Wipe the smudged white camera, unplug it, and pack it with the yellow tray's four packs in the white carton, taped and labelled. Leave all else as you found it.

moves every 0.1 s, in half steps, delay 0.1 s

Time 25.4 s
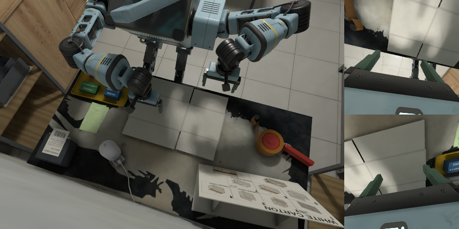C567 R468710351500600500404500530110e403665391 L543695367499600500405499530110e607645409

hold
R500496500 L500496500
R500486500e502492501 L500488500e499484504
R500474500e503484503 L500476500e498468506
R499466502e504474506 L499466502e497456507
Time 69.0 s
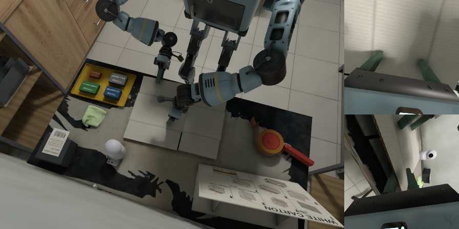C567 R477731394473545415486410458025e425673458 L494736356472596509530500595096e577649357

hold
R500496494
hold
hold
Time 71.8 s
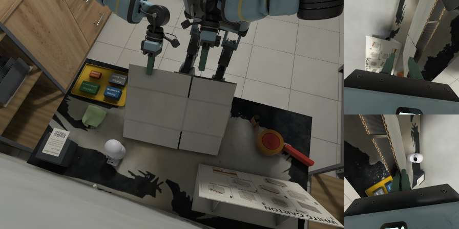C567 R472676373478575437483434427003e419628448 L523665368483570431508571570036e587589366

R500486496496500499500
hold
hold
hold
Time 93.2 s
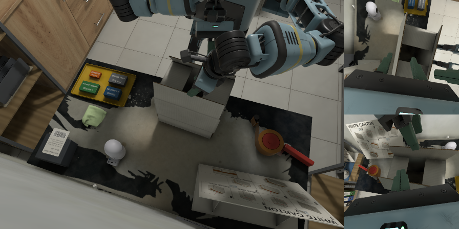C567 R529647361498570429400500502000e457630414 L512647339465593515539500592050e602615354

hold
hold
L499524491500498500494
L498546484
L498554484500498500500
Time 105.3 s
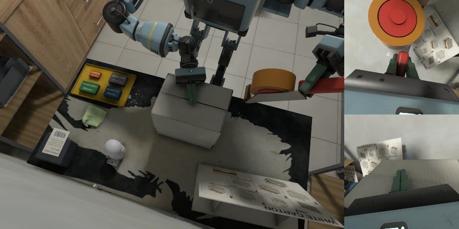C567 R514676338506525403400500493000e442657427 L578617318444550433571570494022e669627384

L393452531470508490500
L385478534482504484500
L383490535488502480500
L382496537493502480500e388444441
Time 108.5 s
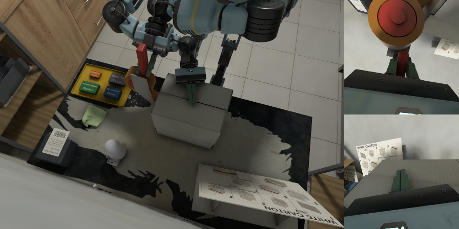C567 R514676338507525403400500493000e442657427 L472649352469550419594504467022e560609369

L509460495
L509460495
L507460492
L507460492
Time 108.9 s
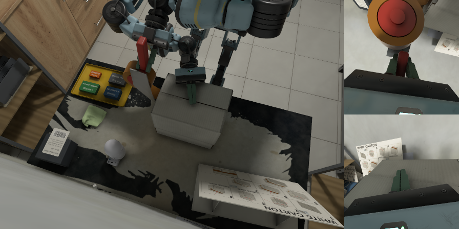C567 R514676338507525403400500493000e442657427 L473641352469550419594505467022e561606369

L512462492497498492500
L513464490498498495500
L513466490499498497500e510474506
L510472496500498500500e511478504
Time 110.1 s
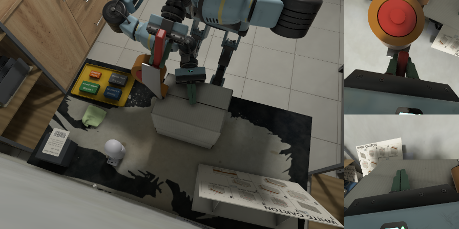C567 R514676338506525403400500494000e442657427 L486631347464549421593517468022e577601363

L534516484506500511500
L547510480506500513500
L552512478506500513500
R498520499 L547512478504500510500
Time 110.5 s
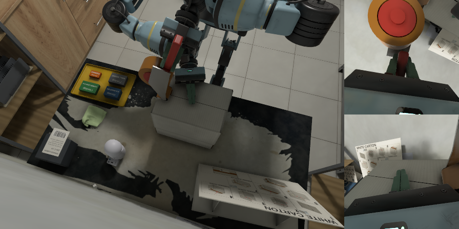C567 R514676339506525403400500494000e442657427 L494632345459548422591527469022e586604359

R498504499 L527510485503500503500
R500488506 L509510493
R516484552e496490500
R532494594e496504505 L505510498499500497500
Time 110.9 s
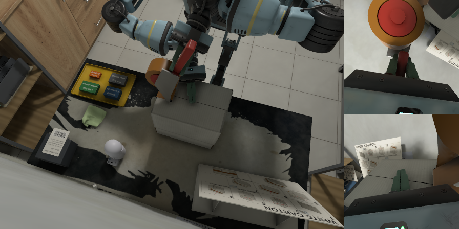C567 R515674343506528404400500494000e441655427 L499632343456548424589532469022e594606357

R525518572e502520507 L528512490501500503500e532506495
R510532523e504524506 L554516478503500508500e564514491
R503526499e504514501 L565518472504500510500e581522491
L567520471506500511500e583526496
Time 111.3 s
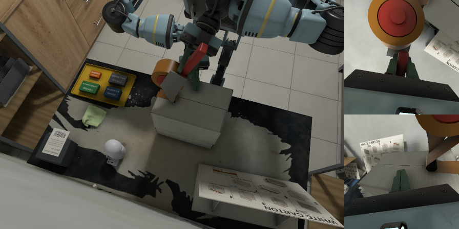C567 R518676353506526403400500494000e441659428 L508633340452545425586541470022e607609356

L567520473505500509500
L565520472503500508500
L565520472505500509500
L565520472505500509500
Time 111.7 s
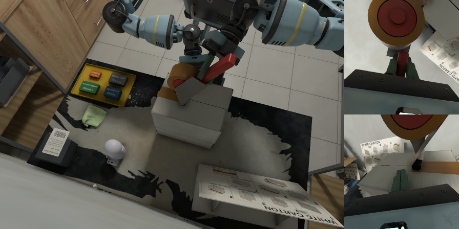C567 R518676353506525403400500494000e441659428 L523634335446542427580553472022e627616357

L565522472503498508500
L565524472504498506500
L565524472504500506500
L567526473504500506500
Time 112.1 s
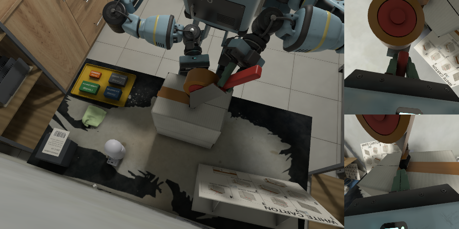C567 R518676353506525403400500494000e441659428 L537637330442538428573563475022e645623364

L567526473502500505500
L565528472502500505500
L565528472503500503500
L565528472503500503500
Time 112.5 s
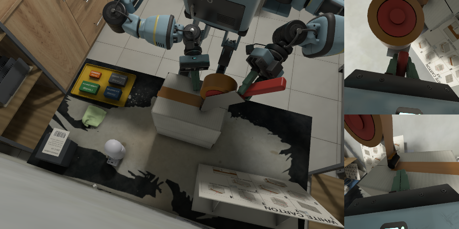C567 R518676353506525403400500494000e441659428 L550640326438534429566572477022e658628372

L565528472505500504500
L566526470505500504500
L566526470503498503500
L562524473503498503500
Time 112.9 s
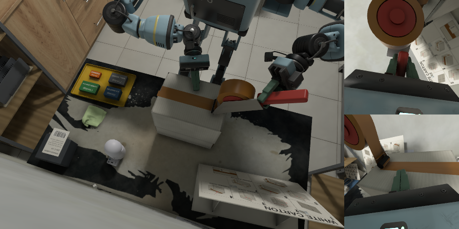C567 R518676353506525403400500494000e441659428 L564643321434530431557579479022e670632385

L550516477502500501500
L537508482501500496500
L529502486501498496500
L527502485501498498500
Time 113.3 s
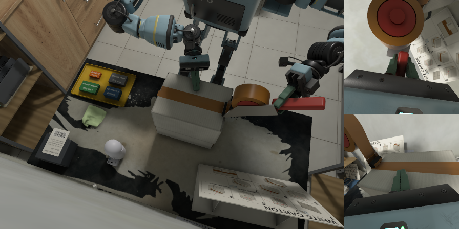C567 R518676353506525403400500494000e441659428 L575644317433529431554582482022e676633395

L534506484500500500500
L539512483502500507500
L526528489
L506538496
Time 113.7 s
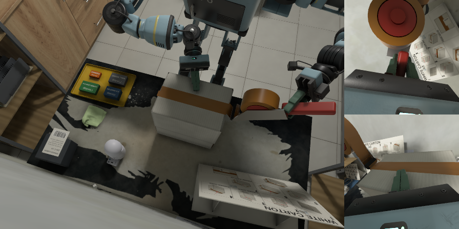C567 R518676352506525403400500494000e441659428 L582647314433528431553583482022e678633399

L486528503
L471514508
L466506510
L470510510
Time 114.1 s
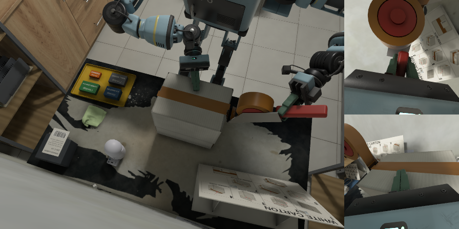C567 R518676352506525403400500494000e441659428 L578652316434529431554582482022e677634397

L476526508
L480540507503502508500
L485548505
L486544503
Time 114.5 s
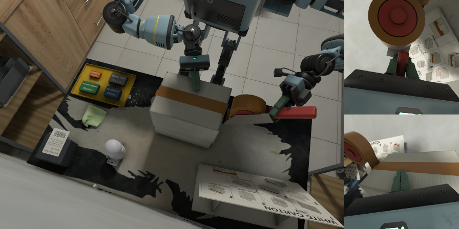C567 R519676352506525403400500494000e442659428 L575659316434529431555581481022e676634395

L488528504
hold
hold
hold
L478484506500500496500
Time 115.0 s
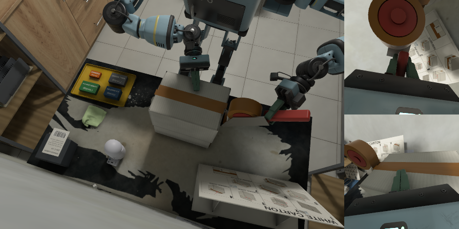C567 R519676352506525403400500494000e441659428 L574664317434529431555581481022e675635393

L464470509494500483500
L459464512493500480500
L461466512492500482500
L461468512492500482500
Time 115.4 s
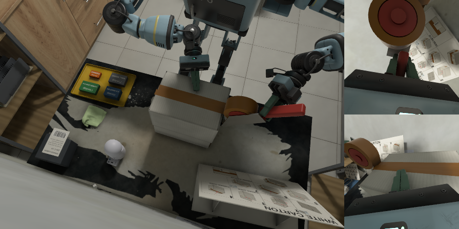C567 R518676352506525403400500494000e441659428 L569660318438535430567571478022e672634389

L458474514493500480500
L453476516494500478500
L463480511495500481500
L505490498500502500500
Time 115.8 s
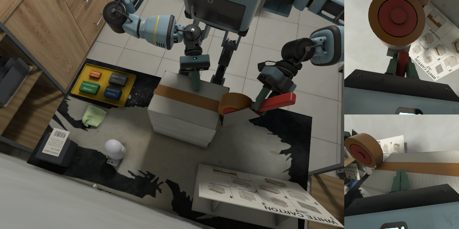C567 R519676352506525403400500494000e442659428 L561654321448543426581552473022e664632378

L549498481506502517500
L578500471508500523500
L582506472512498520500
L577526474526492515500
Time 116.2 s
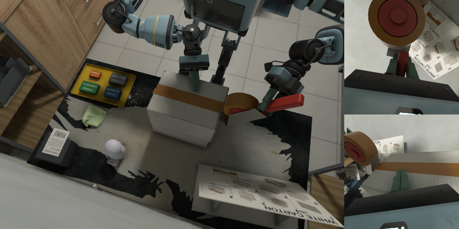C567 R519676353506525403400500494000e441659428 L572653318443540429575561474022e674633391

R497520501 L572546477544488509500
R499504504 L561564481558484501500
R499486508 L552574488566482496500
R498468510 L547576495571482494500
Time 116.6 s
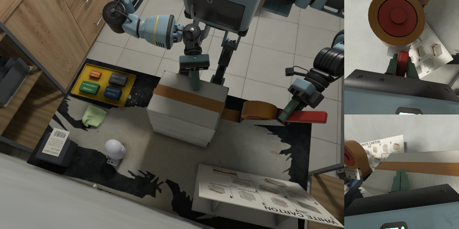C567 R518676353506526404400500494000e441659428 L586662314446557438573568500022e676633394

R498460510e495472496 L546572499571482494500
R500474506 L545572501571482494500
L547574501571482494500
L547574501569482493500e459500447
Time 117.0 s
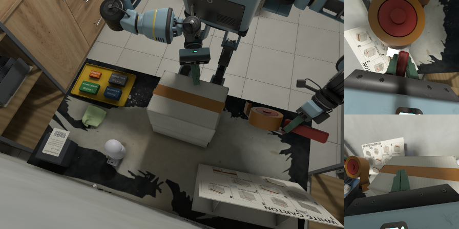C567 R518669355506528404400500494000e440654427 L596679313456585471573553543022e671633386

L547574501569482493500e452504447
L546576499562482495500
L544586498556486494500
L541586495540490497500
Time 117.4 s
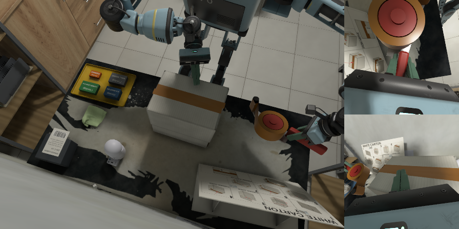C567 R518669355506528404400500494000e440655427 L607696313460591513567519572022e661635375

L536586495527492498500
L533588494515496500500
L529588492506498500500
L524586492
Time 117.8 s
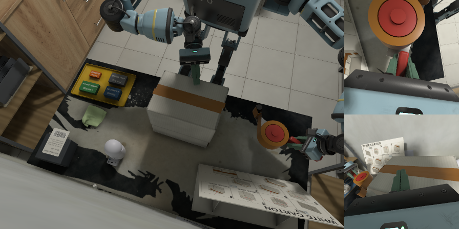C567 R518669355506528404400500494000e440654427 L616718311461587531563500578022e647647365

L522582494
L514564497e453540483
L504546500500502500538
L500524500
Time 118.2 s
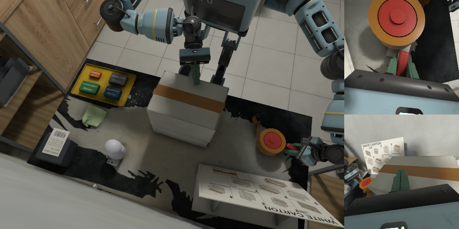C567 R518669355506528404400500494000e440654427 L620734310461587531562500578022e639655363

hold
hold
hold
hold
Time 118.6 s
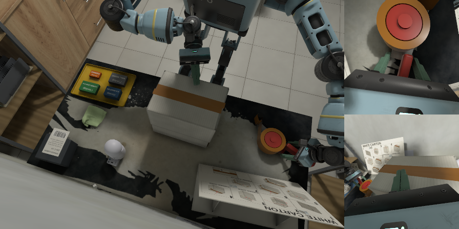C567 R518669355506528404400500494000e441654427 L620737310461587531563500578060e636657362

R496500500500500500540 L500498500
R462490509515506495540 L504470495
R419478520535512488540e443452535 L510432491500498500486
R397480537545512484529e427442555 L500412500503492497500
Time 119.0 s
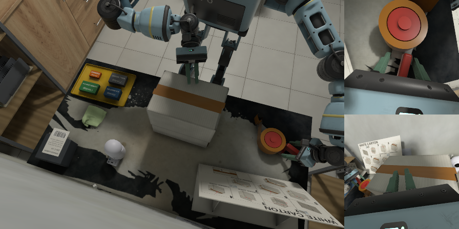C567 R509667357503540408400505499032e434650431 L621730308461587531563500578059e640652363

R395492549549510481500e427454570 L480414518509484495500
R407504556544510481500e434468575 L457432537512474492500
R418506560538508481500e444474577 L439452551515466489500
R424510567537506478500e449482585 L427462559520460488500
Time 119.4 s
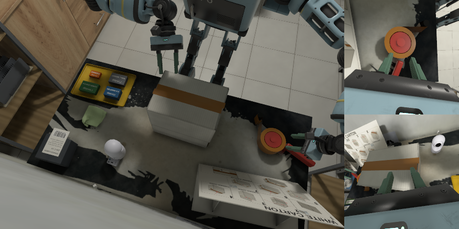C567 R488667369505567426402518510046e419642447 L612714316461586531547489588046e653642369

R426512578537506476500e451486597 L419460565522456487500
R428514590536506474500e458488606 L413458569522456487500
R435516599535506471500 L411458572522454487500
R442514602531504471500 L412456570523454485500
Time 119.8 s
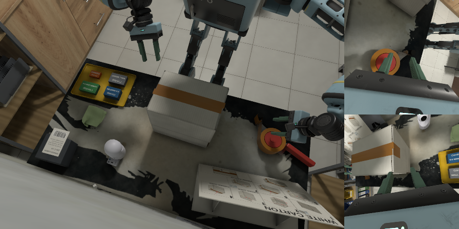C567 R472669388517582445408533521046e409639471 L593705331458585532513471595046e659638373

R450516605527504470500 L412456570523454485500
R459520609525504469500 L410458570522454487500e497484497
R467524610523504468500 L411456568524454488500e487482489
R477536607521504469500 L412456570525456486500e482484484
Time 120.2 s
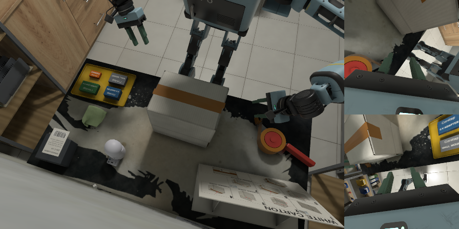C567 R464673409533585459417547530046e407638493 L576696344456584532481457588046e659635373

R487556598517502472500 L412458570525456486500e476484480
R494554575513502479500 L411456568525454486500
R498528538 L413458569525454486500
L431466554519464490500
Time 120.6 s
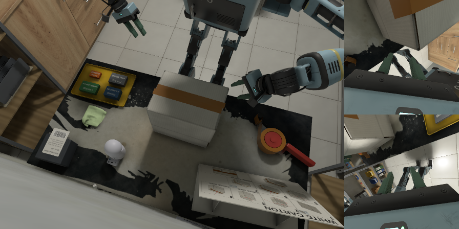C567 R461683427547582467427557537046e412635519 L554685362454583533445445563046e651631367

L466482525510482496500
L491496505
hold
hold
